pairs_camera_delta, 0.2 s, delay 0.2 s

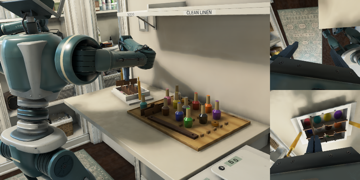R -46 -65 1436, 1 96 29, 43 26 -86, 2. L -474 -163 1391, 7 95 32, 30 28 -91, 110. Base. Camera 483, -8 -95 -32

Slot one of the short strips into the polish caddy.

R: position x=+1 y=+11 z=+3 rotation rx=+0.0 ry=+0.1 rz=-0.1 grip=-2 | L: position x=+0 y=+0 z=+0 | base forward=+0 left=+0 turn_left=+0.0
